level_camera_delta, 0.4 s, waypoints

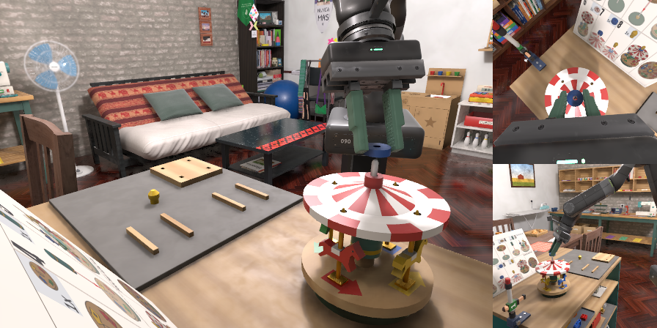R 155 112 373, 1 87 -50, -100 0 -3, 30. Base. Camera 325, -1 34 94, 100 3 0

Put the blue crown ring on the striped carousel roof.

R500509499500500500494 B500500500
